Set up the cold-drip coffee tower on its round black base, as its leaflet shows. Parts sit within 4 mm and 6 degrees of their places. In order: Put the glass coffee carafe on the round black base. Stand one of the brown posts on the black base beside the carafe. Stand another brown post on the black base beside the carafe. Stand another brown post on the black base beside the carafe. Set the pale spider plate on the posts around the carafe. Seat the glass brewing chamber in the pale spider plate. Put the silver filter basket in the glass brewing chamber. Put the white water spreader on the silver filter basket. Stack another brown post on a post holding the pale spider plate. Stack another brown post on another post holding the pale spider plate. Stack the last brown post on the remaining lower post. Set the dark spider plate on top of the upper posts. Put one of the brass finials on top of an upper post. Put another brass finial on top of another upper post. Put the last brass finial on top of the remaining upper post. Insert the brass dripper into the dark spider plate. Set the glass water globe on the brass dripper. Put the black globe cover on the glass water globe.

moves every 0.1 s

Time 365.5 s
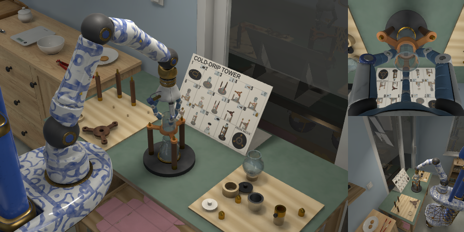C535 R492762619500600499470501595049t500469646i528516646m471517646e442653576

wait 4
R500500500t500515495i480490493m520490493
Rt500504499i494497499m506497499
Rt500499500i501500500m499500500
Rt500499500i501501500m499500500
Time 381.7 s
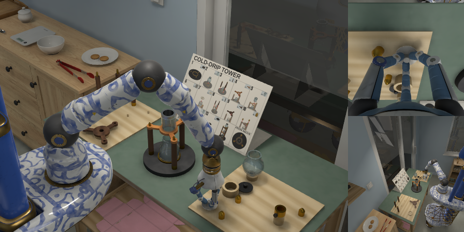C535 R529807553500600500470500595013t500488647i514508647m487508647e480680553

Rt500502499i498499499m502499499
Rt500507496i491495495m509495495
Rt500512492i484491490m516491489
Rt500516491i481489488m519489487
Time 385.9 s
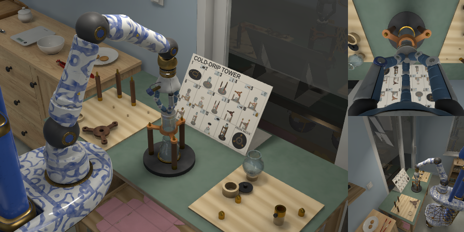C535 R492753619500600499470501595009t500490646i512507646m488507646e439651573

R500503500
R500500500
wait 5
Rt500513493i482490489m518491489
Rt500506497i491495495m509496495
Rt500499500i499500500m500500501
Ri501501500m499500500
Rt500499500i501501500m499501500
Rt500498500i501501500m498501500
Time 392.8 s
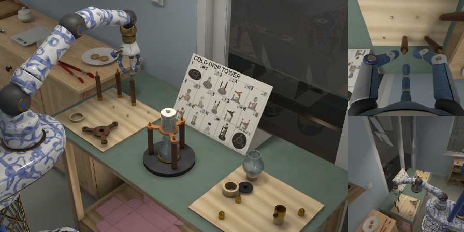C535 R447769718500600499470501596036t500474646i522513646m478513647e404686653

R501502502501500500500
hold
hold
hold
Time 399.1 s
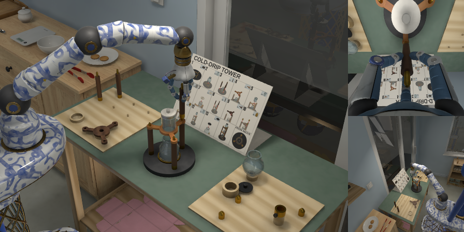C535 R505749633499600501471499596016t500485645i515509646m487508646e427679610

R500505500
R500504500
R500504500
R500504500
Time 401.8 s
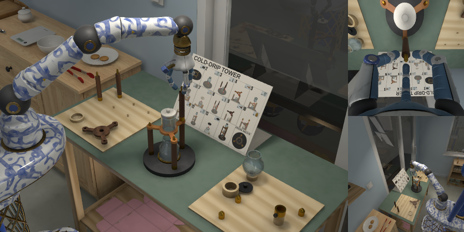C535 R504736634500600501471499596034t500475646i521512646m478512646e427678610

R484464516
R474476526
R465487535
R461497539
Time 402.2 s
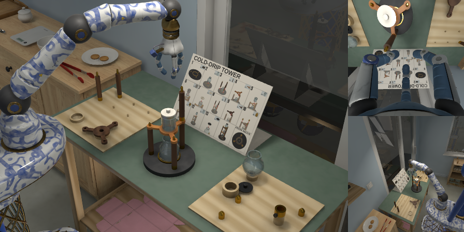C535 R494727643500600501471499596035t500474646i522513646m478513646e419670613

R460503539
R460508539
R460510539499499501500
R461512538
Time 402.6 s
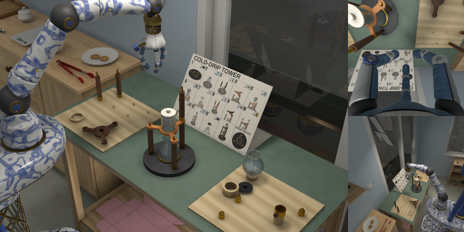C535 R475731661500600500470500595035t500474646i522513646m478513646e408662618

R461514538
R461515538
R461516539
R462517538
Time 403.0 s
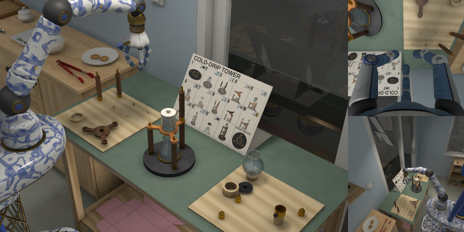C535 R459738677500600500470500595035t500474646i522513646m478513646e401659623

R462518537
R462518536500501500500
R462519536
R462520537
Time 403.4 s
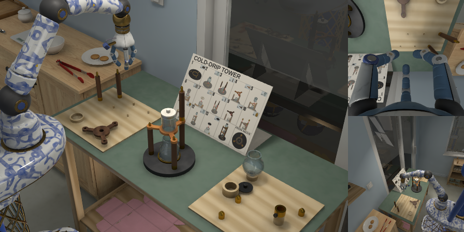C535 R445744691500600500471501596035t500474646i522513646m478513646e397660630

R463521536
R463521536
R463522537
R464522536
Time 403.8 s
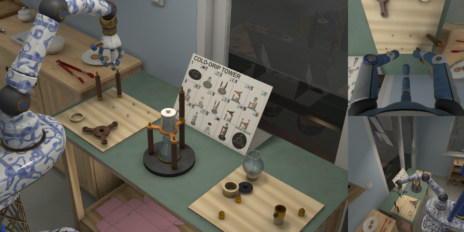C535 R427755708500600499471500596035t500474646i522513646m478513646e393664639

R463523536
R463524535500500500500
R466523532
R471522528
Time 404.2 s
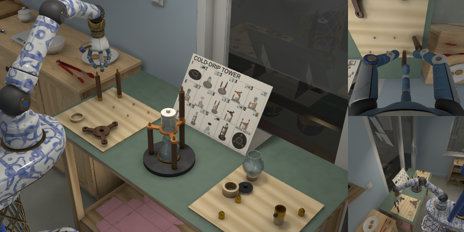C535 R412765722500600499471501596035t500474646i522513646m478513646e389671650

R478518522
R486513514
R493508507
hold
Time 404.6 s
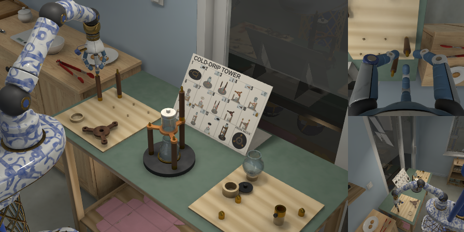C535 R407770727500600499471501596035t500474646i522513646m478513646e387676655

hold
R500499500
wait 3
R500506500
R500513500
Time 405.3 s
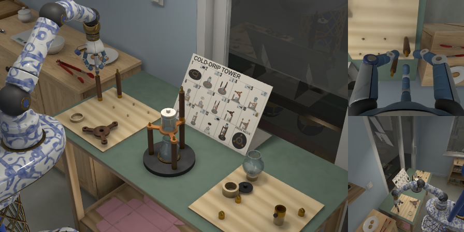C535 R407770727500600500470500596035t500474646i522513646m478513646e387676656

R501522501
R501527502
R500529502
R499527500
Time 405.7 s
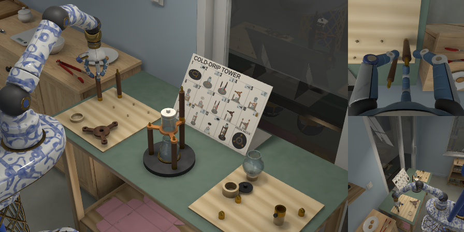C535 R407780728500600499470501596035t500474646i522513646m478513646e389681659

R500522500
R500516500t500502500i499499500m502499500
R500512500t500504500i497498500m504498500
R500507500m504498500
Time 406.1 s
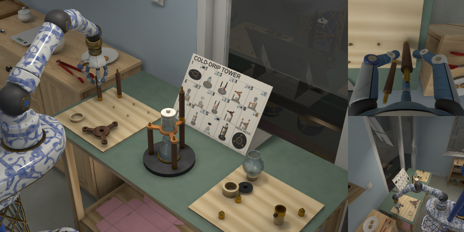C535 R407789728500600499470501596032t500476646i521512646m479512647e389685661

R500503500t500504500i497498500m504498500
Rt500504500i497498500m504497500
Rt500504500i497498500m504497500
Rt500504500i496498500m504497500
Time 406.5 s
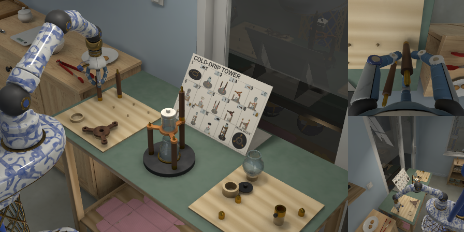C535 R407790728500600500470500596022t500481646i518510646m484509647e389685661

Rt500504500m504498500
Rt500502500i501500500m502499500
Rt500505498i493496497m508496496
Rt500510495i485491492m515491491
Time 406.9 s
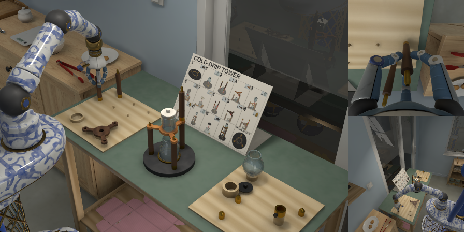C535 R407790728500600500470500596019t500484647i517510646m486508647e389685661

R500499500
R500493500m513492492
R500485499t500510495i486493493
R503479494i486493492
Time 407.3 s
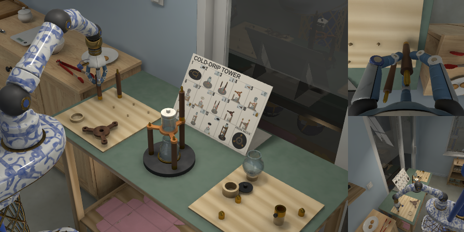C535 R407787728500600500470500596016t500484646i516509646m487507646e389684660

R508474488m514492492
R515469479i485492492
R521466470t500511494i484491491m515492491
R525466465t500513493i483490490m517491489
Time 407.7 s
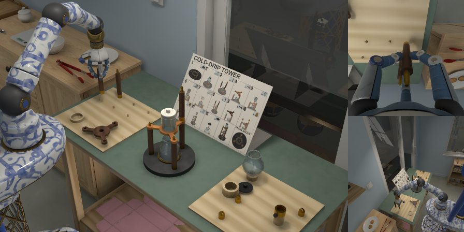C535 R413775720500600500470500596016t500484646i515509646m487507646e391674652

R526466464t500514493i481490489m519490489
R526467463t500514493
R526468462m518490489
R527469462
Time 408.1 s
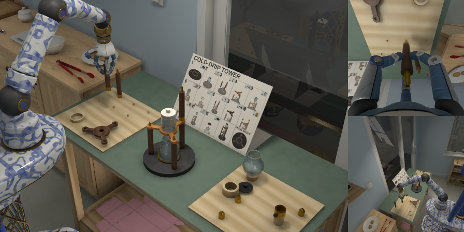C535 R424761705500600500470500596016t500485646i515509646m487507646e392663639

R528470461
R528471461
R528471460
R528472460
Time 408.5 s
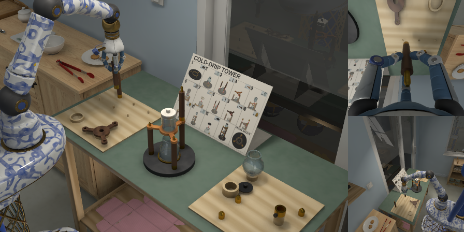C535 R436749688500600500471500596016t500485646i515509646m487507646e392656627

R527473460
R528474460
R529474459500500500500
R530475459
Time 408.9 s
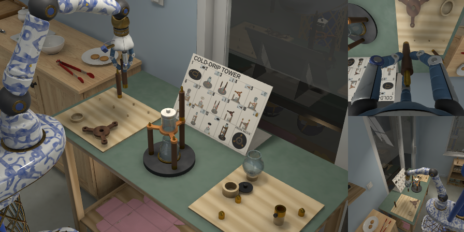C535 R447738671500600500471500596016t500485646i515509646m487507646e392652617

R529476459
R529477458
R529479458
R530480458
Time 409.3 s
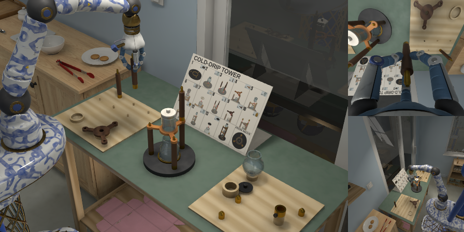C535 R460728654499600500471500596016t500485646i515509646m487507646e393651611

R531481457
R531483456
R531486456500500499500
R531489456
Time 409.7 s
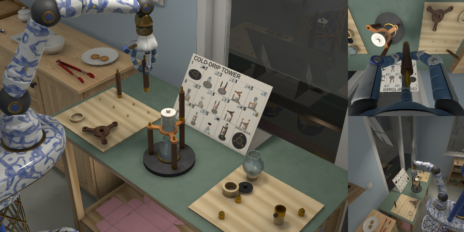C535 R471722638499600500471500596016t500485646i515509646m487507646e398652606

R531492454
R532498454
R532503454
R530513457
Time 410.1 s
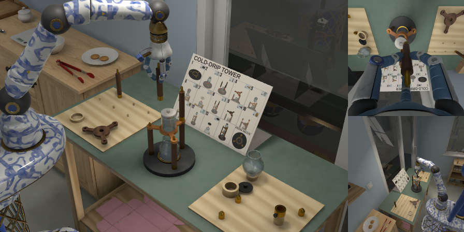C535 R486719617499600500471500596016t500485646i515509646m487507646e407657602

R527522461
R523534467
R517542474
R510543484
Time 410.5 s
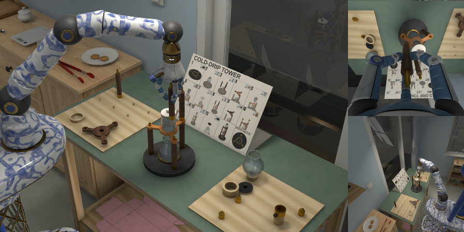C535 R496733602499600500471500596016t500485646i515509646m487507646e416664597

R505538493
R501527498
R500517499
R500507500
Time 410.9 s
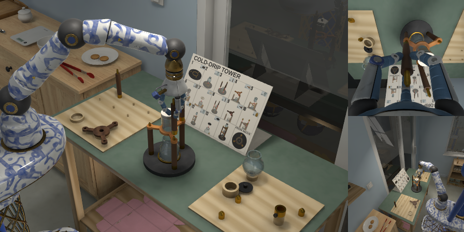C535 R497744600499600500470500596016t500485646i515509646m487507646e419666596

hold
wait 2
Ri481489489
hold
hold
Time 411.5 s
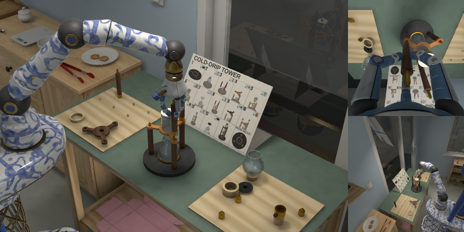C535 R498745600500600500470500596016t500485646i515509646m487507646e419666596

R499501500
R499503501
R499504501499500501500
R499504501
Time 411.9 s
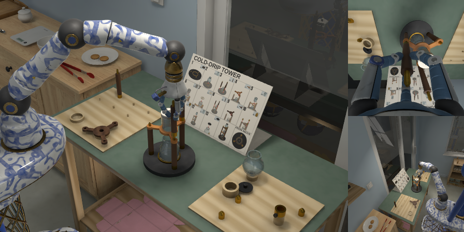C535 R497747601499600499470500596016t500485646i515509646m487507646e419666597

R500504501
R500504501
R500505500
R500505500
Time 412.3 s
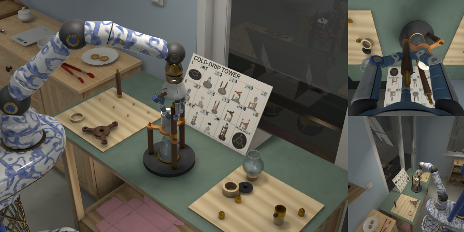C535 R497749601499600499470501596016t500485646i515509646m487507646e419667597

R500505500
R499504500
R499504500
R500504500
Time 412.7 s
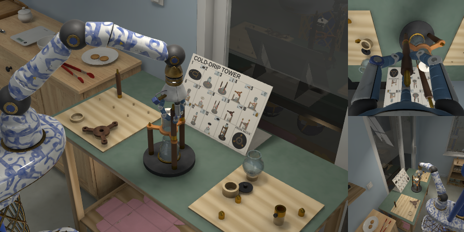C535 R497751601499600499470501596016t500485646i515509646m487507646e420667597

R500505500
R500505500
R500503500
R500499500
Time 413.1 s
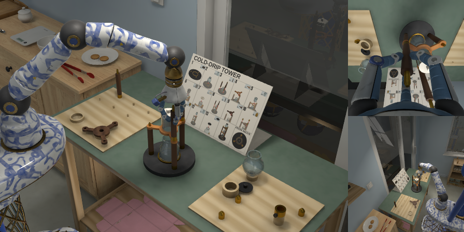C535 R497752601499600499470501596016t500485646i515509646m487507646e420668597

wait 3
R500500500
hold
Rt500509495i487492493m512494493
Rt500502499i497498499m503498499
Rt500499500i501500500m499500500
Rt500499500i501501500m499501500
Rt500498500i501501500m499501500
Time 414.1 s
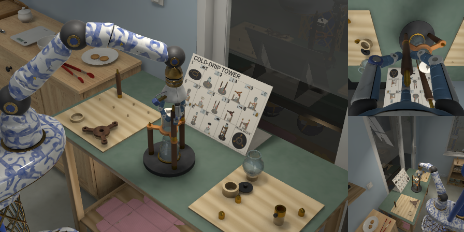C535 R497752601499600499470501596021t500482646i518510646m485508646e420668597

Ri501501500m499501500
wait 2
R500498500t500497500i503501500m497502500
R500491500t500495500i503502500m495503500
R500480500m495503500
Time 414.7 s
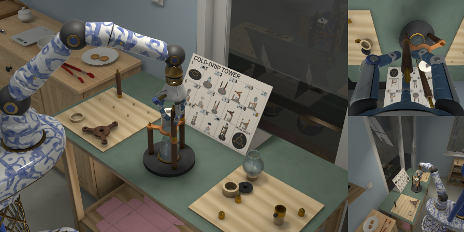C535 R497749601499600499470501596029t500478646i520511646m481511646e420667597

R500466500
R499457501t500497500i502501500m497502500
R497456507
R492463517
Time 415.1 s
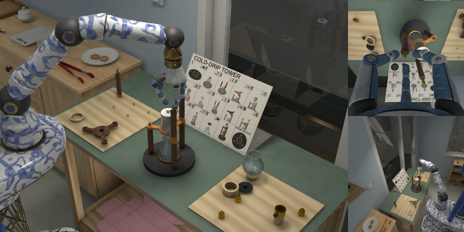C535 R497734602499600499471501596034t500475646i522512646m478513646e416664597

R485474532
R478484544
R475494550
R475501550
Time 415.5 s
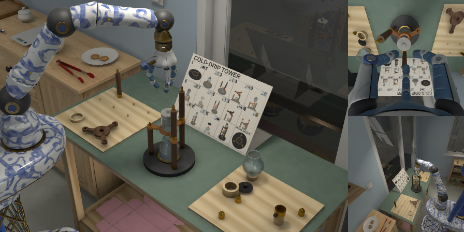C535 R487727621500600499471501596036t500474646i522513646m478513646e409659603

R476506550
R475508550
R475510551
R475511550
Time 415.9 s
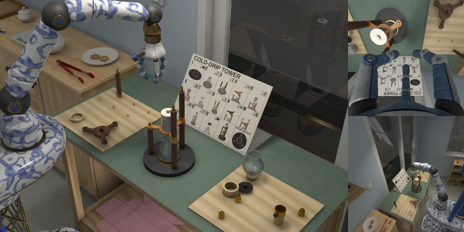C535 R477731642500600499471501596036t500474646i522513646m478513646e404656610

R475513549
R475514549
R476515548
R477516548
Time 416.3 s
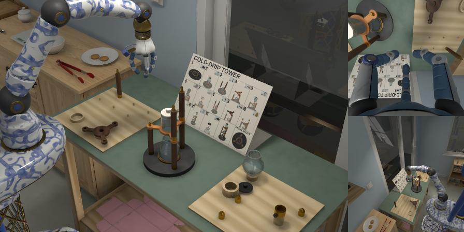C535 R467736660500600499471501596036t500474646i522513646m478513646e401657617

R476517549
R476516548
R476517548
R476518548
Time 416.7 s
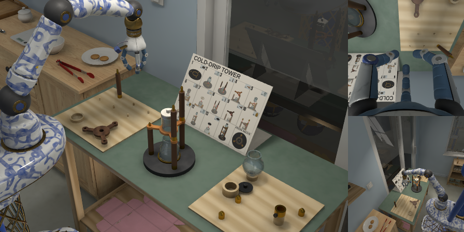C535 R456744682500600499471501596036t500474646i522513646m478513646e401661626

R476519548
R476519548
R476520548
R477521546
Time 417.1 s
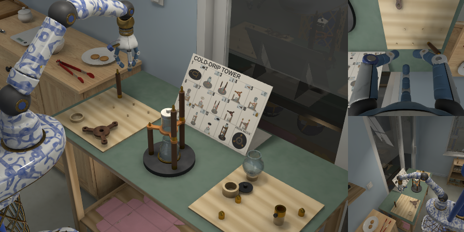C535 R446753703500600499470501596036t500474646i522513646m478513646e401667638

R477522547
R477521546
R477522546
R478522544
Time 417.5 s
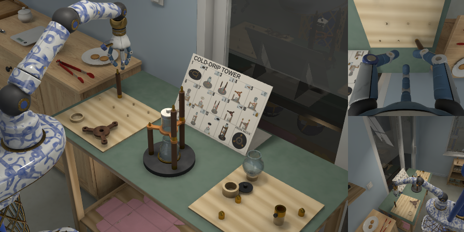C535 R436762722500600499471501596036t500474646i522513646m478513646e399679651

R481521539
R485518531
R491514520
R495509511
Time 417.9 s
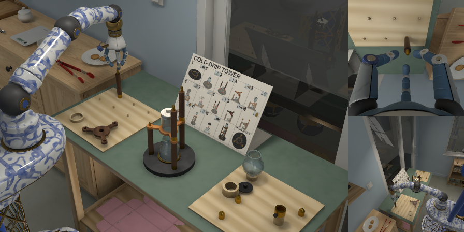C535 R430769734500600499470501596036t500474646i522513646m478513646e397692661

R498504504
R499501501501500500500
R500500500
hold
hold
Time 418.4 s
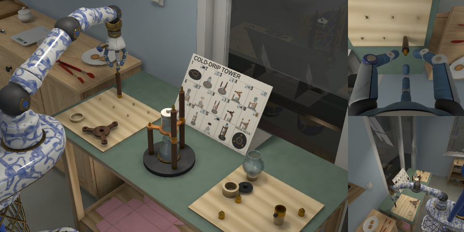C535 R430769734500600500470500596036t500474646i522513646m478513646e397692662

R501505500
R501512499
R501522499
R501528499
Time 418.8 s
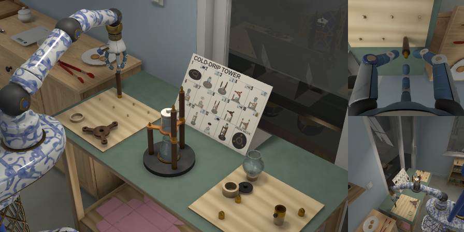C535 R430773734500600500470500596036t500474646i522513646m478513646e397694662

R501530499
R500528499
R500522500
R500517500t500501500i498499500m502499500
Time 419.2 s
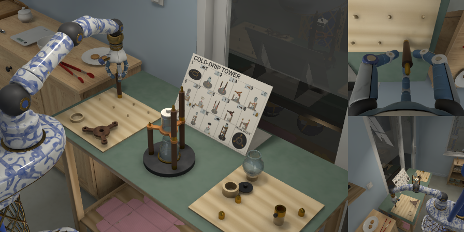C535 R430786734500600500470500595036t500474646i522513646m478513646e398699664

R500512500t500503500i496498500m504498500
R500507500m504498500
Rt500503501i496498500m504498500
Rt500503501i496498500m504497500
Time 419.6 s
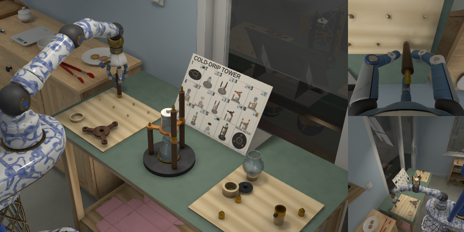C535 R430789734500600500470500595028t500477646i519511646m482511646e399701664

R500500500t500504500i496498500m504497500
Rt500505500i496498500m504497500
Rt500505500i496498500m504498500
Rt500503500i499500500m501500500
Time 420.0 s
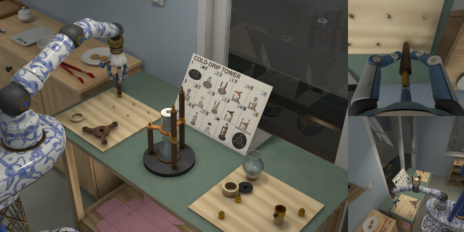C535 R430790734500600500470500595019t500482647i515509647m485508647e399701664

Rt500505497i492495496m508496496
Rt500511494i485491491m515491491
R500499500t500515492i480488487m520488487
R500492500
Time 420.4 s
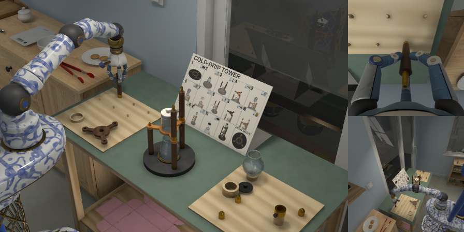C535 R430789734500600500470500595016t500483646i514508646m487508646e399701664

R500484498
R503475491
R507469482
R512467469
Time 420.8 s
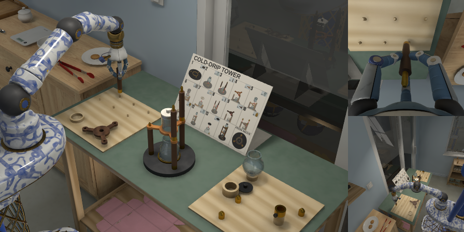C535 R432779729500600500470500595016t500483646i514508646m487508646e399692660

R515470458
R517473452
R518475450
R519478449
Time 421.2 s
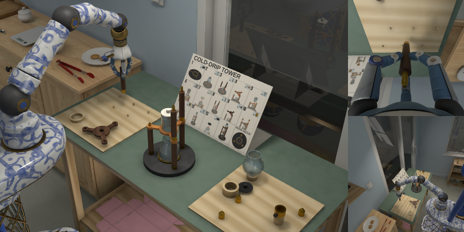C535 R439769712500600501470499596016t500483646i514508646m487508646e401675647

R520479448
R520480448499500500500
R519481448
R519483448
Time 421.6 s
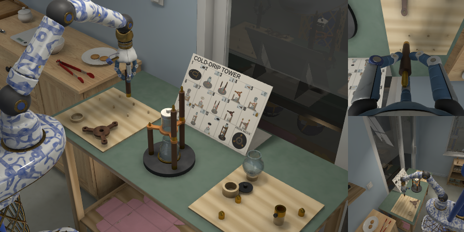C535 R448760688500600501470499595016t500483646i514508646m487508646e401664633

R520483448
R520484448
R519485448
R519485448500500500500
